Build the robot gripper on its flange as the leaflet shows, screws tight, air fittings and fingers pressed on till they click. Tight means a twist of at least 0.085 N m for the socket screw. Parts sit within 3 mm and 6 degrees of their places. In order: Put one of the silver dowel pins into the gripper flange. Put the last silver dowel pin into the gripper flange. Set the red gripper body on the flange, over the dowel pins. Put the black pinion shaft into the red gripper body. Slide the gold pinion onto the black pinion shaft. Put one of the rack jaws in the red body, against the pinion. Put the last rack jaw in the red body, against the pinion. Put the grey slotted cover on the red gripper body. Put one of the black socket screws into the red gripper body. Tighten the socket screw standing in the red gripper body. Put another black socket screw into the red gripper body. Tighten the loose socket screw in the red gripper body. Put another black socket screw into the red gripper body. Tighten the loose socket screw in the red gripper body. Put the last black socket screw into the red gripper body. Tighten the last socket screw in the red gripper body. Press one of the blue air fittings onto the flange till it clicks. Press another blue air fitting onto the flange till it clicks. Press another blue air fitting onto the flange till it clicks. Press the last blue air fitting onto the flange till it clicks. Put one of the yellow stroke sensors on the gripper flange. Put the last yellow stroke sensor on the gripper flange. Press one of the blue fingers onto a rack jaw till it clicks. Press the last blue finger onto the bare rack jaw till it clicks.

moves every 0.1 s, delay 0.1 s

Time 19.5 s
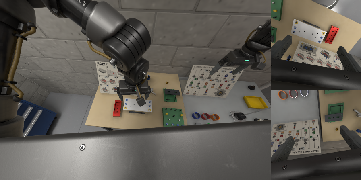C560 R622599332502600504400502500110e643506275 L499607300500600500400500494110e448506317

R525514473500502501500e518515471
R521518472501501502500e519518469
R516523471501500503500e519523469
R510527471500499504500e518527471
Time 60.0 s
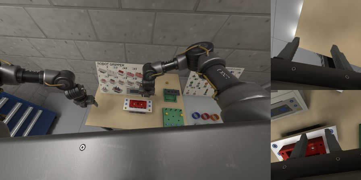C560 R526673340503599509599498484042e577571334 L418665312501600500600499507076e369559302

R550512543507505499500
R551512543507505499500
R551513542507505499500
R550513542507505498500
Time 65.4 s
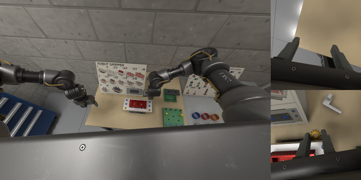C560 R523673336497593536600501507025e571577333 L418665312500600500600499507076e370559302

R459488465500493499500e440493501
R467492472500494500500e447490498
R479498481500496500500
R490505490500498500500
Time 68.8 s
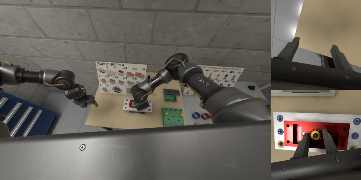C560 R506680322494593536599500517031e552583331 L418665312501600500600499507076e370559302

R500478501
R501471502499502501500
R505473506498509503500
R511485513496520506500
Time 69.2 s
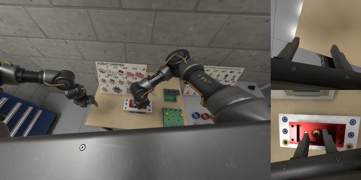C560 R506673322494593535599501516031e552578332 L418665312501600500600499507076e370559302

R516498519494529509500e531496504
R520506523492535511500e538501501
R521508525492538511500
R521509525492540510500
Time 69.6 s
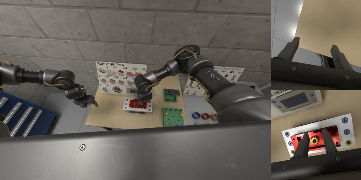C560 R512670330495596529596513475031e566576334 L418665312501600500600499507076e370559302

R520509524493539510500
R521509524493540509500
R521509525493540508500
R521509525493540507500
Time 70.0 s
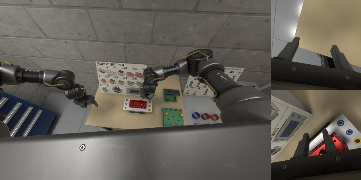C560 R521674340497598522566518427031e578579332 L418665312501600500600499507076e370559302

R521509525493540507500
R521508525493540506500e515506495
R521509525493540505500e509506496
R521508525493540504500e505505497
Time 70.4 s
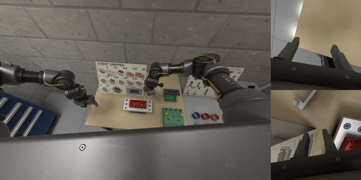C560 R528677350498599513517513402031e584582330 L418665312501600500600499507076e369559302

R520509524494541503500
R520508524494540502500
R519508523495538501500
R517507520495533500500
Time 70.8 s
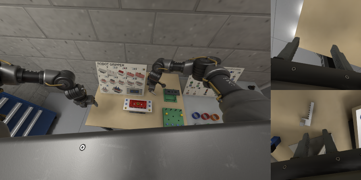C560 R537681359499600505462504407031e584585329 L418665312501600500600499507076e370559302

R512506514496525500500
R509503510498516500500
R504501505499509500500
R502500502
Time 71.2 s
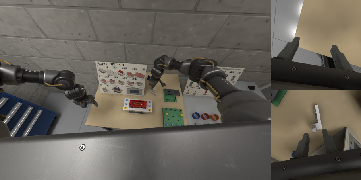C560 R541683365500600500436500423031e582587328 L418665312501600500600499507076e370559302

hold
R500500500
hold
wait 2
R500508500500498500494
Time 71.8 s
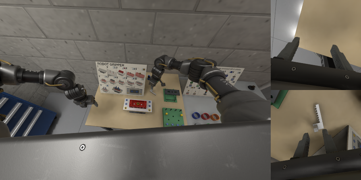C560 R541683365500600500434500425031e581587328 L418665312501600500600499507076e370559302

R500515500500497500500
R500521500500497500500
R500520501
R500518500
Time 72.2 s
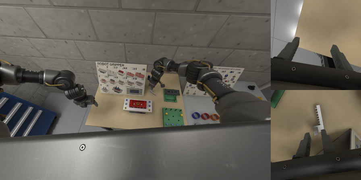C560 R541690365500600500437500422025e578590327 L418665312501600500600499507076e370559302

R500515500
R500508500
hold
hold
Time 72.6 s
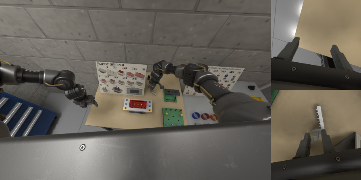C560 R541694365500600500437500422025e576593327 L418665312501600500600499507076e370559302

hold
R500500500500500500474
hold
hold
hold
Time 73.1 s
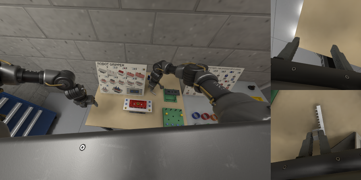C560 R541694365500600500437500422011e576593327 L418665312501600500600499507076e370559302

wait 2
R500498500
R500491500
R499481499
R494465494500498500500e516480507
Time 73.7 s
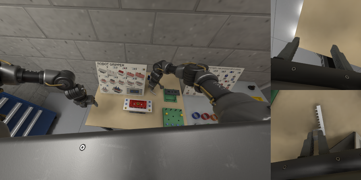C560 R541692365500600500437500422011e578591327 L418665312501600500600499507076e370559302

R487454487500495500500e516475509
R474455475500490500500e508478508
R462464464500486500500e494477510
R454474456499483500500e480475512
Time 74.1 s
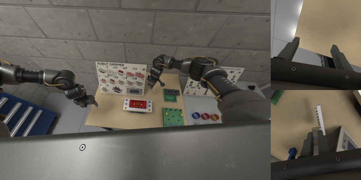C560 R534676359500600501444501417011e581582330 L418665312500600500600500507076e369559302

R452480454499482500500e468474513
R452484453499481499500e462479510
R451485453499481500500e455481508
R453485454499482500500e454483505
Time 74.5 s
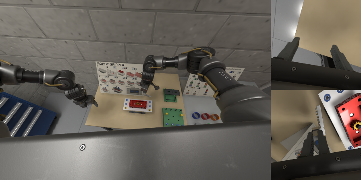C560 R516668341500600501466501406011e568573334 L418665312501600500600499507076e370559302

R456486458499483500500e455486502
R462490464500486500500e459491499
R471495473500489500500e465489498
R484501484500493500500e477493498
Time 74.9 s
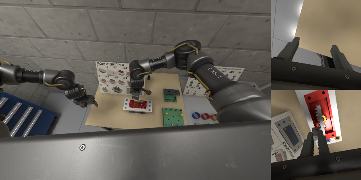C560 R500664326500600501487501401011e552568335 L418665312501600500600499507076e370559302

R494505493e488500498
R499506498e497503499
hold
hold
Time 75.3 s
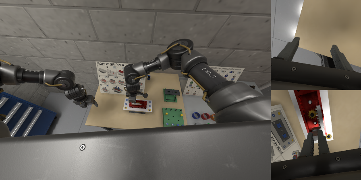C560 R496666323500600500491500400011e549568334 L418665312501600500600499507076e369559302

hold
R501503500
R502508501
R503511501
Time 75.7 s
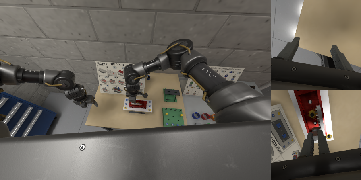C560 R497666323500600501491501400011e549569334 L418665312501600500600499507076e370559302

R502511501
R500508500
R499506499
R499502498500499500500
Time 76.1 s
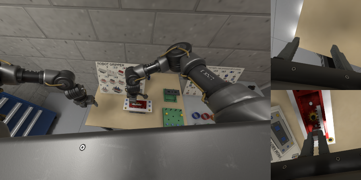C560 R497670323500600500491500400011e549572333 L418665312501600500600499507076e369559302

R499501497
R499500498
hold
R500500499
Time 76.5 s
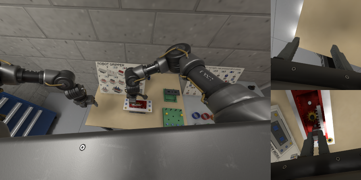C560 R497671323500600501492501400011e548572333 L418665312501600500600499507076e370559302

R500502499
hold
hold
hold
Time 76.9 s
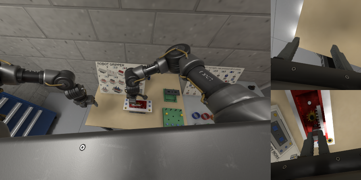C560 R497672323500600501492501400011e549573333 L418665312501600500600499507076e370559302

R500503500
R500507501
R500508501
R500506501
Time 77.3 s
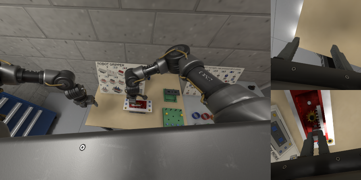C560 R496673323500600500492500400011e548574333 L418665312501600500600499507076e370559302

R500503500
hold
hold
R500501500500500500525
hold
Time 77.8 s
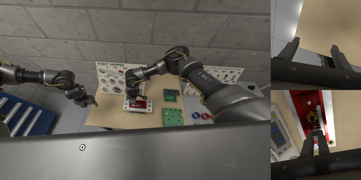C560 R496675323500600500492500400011e548575333 L418665312501600500600499507076e369559302

hold
hold
hold
hold
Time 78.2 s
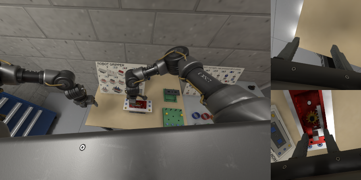C560 R496675323500600500492500400036e548575332 L418665312501600500600499507076e370559302

R500496500 L500500497
R500489500 L499500491
R500475501 L498500481e493507491
R500459502 L497500473e489513485
R499448509500499502500 L497499472e488511485
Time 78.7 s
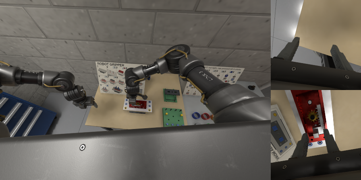C560 R496671323500600500492500400036e549572333 L418665309500600500600500507076e368560300

R497444518500498505500 L497500478e491507489
R496445528500497507500 L499500487
R496447534499497508500 L501500495
R496449538499496509500e525464503
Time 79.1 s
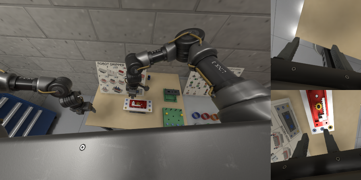C559 R495647331493600501495500400036e557554337 L417665300501600500600499507076e365563296

R495450538500496510500e524465501
R494453535501496509500
R494459530501497507500
R496469523500498506500
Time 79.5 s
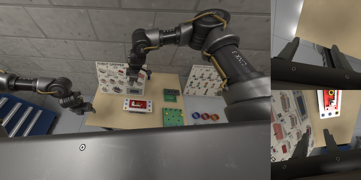C560 R493630344482598500499500400036e564544337 L417665300501600500600499507076e364563296

R498479516500499504500
R499489509
hold
R500499500
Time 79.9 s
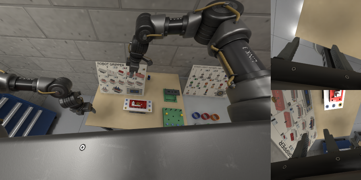C560 R492620351476597500501500400036e566539337 L417665300500600500600500507076e364563296

hold
hold
R500500500500500501500
B507500500
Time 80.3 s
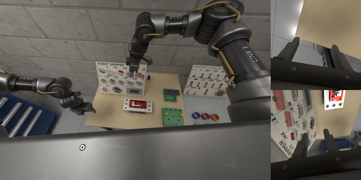C560 R492620351476597500501500400036e566539337 L417665300501600500600499507076e365563296

B518500500
B531500500
B542500500
B552500500
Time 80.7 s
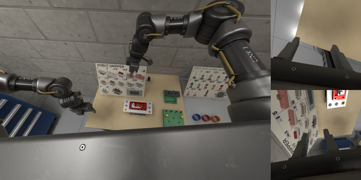C559 R492620352475597501501501400036e567539341 L417665301500600501600499507076e364564301

B558500501
B563500501
B563500500
B561500500
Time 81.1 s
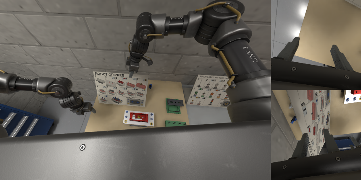C560 R492620351476597500501500400036e567539340 L417665300501600500600499507076e364563299

B556500500
B548500500
B538500500
B525500500
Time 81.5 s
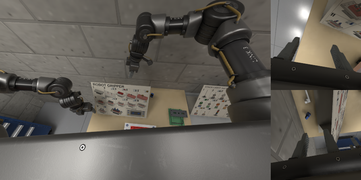C560 R492621351476597499501500400036e567539337 L417665299501600500600499507076e365563296

B512500500
hold
hold
hold
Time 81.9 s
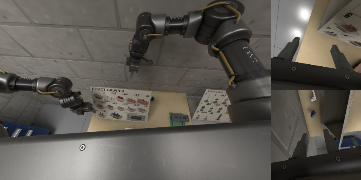C560 R492620351476597500501500400036e567539337 L417665300501600500600499507076e365563296

hold
hold
R500508502
R500517499
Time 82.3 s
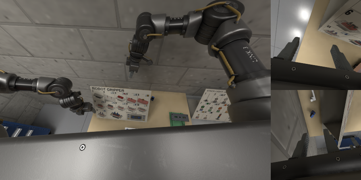C560 R492620351476597500501500400036e567539337 L417665300501600500600499507076e364563296

R501533498
R501546500
R501558501
R501563502e494541499
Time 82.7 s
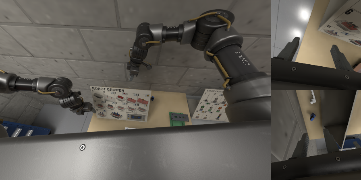C559 R492635352476597500501500400036e565552338 L417665300501600500600499507076e364563296

R501563502e493541497
R501563501e492541495
R501562500e491542493
R501560500e488540492
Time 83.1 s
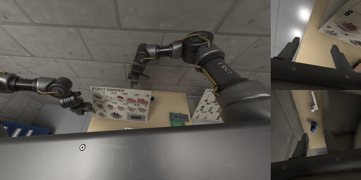C560 R492657352476597499501500400036e563564336 L417665300501600500600499507076e365563296

R501555501e488536491
R501545501
R501531501
R501519500
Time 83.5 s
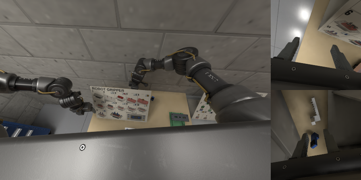C560 R493680352476597499501500400036e558580332 L417665300501600500600499507076e365563296

R500509499
hold
hold
hold
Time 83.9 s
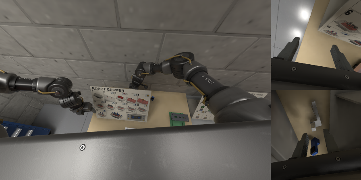C560 R493683352476597500501500400036e557582332 L417665300501600500600499507076e364563296

hold
hold
R499499501
hold
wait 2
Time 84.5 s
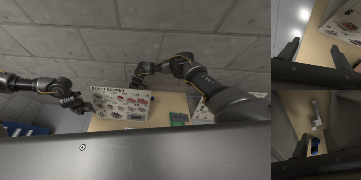C560 R493683352476597500501500400036e557582332 L417665300501600500600499507076e364563296

R500502500500498496490
R499504501500495492500
R498509502500494490500
R499513502500495491500
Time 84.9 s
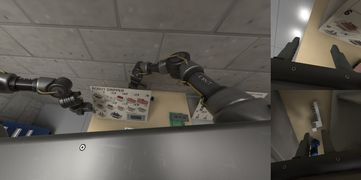C560 R492685353484599499506500400026e549581331 L417665300500600500600500507076e364563296

R499517501
R500518500
R502517500
R501513500
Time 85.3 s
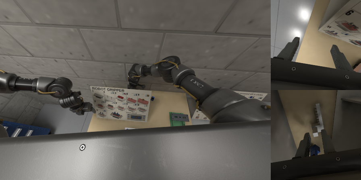C560 R492692353488599498509499400026e542586327 L417665300501600500600499507076e365563296

R500508500
hold
hold
hold
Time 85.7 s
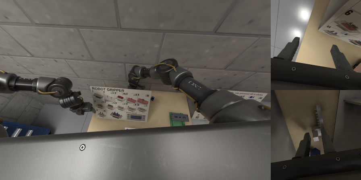C560 R492694353488599498508499400026e542587326 L417665300501600500600499507076e365563296

hold
R501499500501500500474
hold
hold
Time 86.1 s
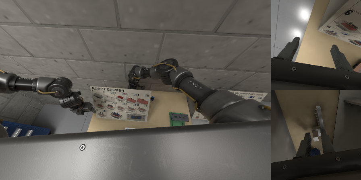C560 R492694353488599499509500400011e542587327 L417665300501600500600499507076e364563296

hold
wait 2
R500496500
R500489500
R500474500
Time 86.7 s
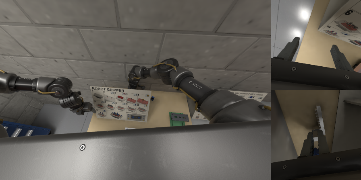C560 R492693353488599499509500400011e543586327 L417665300501600500600499507076e365563296

R500458499e513468516
R500445497
R500439496
R500435495
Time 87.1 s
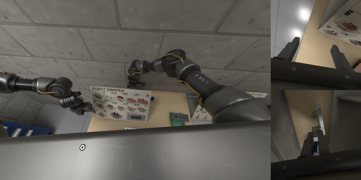C560 R492676352488599500508501400011e550572333 L417665300501600500600499507076e364563296

R499435494
R499435493
R499436493e507455506
R500435493
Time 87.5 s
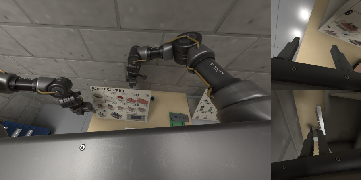C560 R492651350488599500508501400011e555556337 L417665300501600500600499507076e364563296

R499435493
R499440494
R500448495e501456496
R500461496e500461495
